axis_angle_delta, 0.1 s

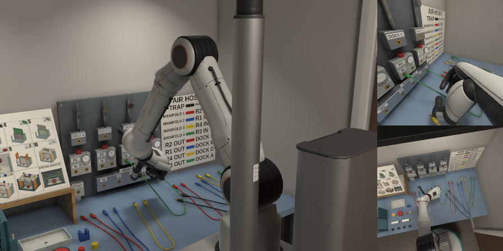R 713 -106 118, 54 4 -84, 7 -100 0, 10, tips 24 44 155, 25 90 157, 9 61 105, -14 57 94, -30 56 85. Base. Camera -507 652 689, 75 -61 -25, -63 -77 -1

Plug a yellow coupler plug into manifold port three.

position: -1.5 1.7 -3.8; rotation: 0.12 -0.01 0.99 4.0; gripper: 1.0; thumb: 0.0 0.0 0.0; index: 0.0 0.0 0.0; middle: -0.1 0.0 0.0; ring: 0.0 0.0 0.0; little: 0.0 0.0 0.0
base: 0.0 0.0 0.0
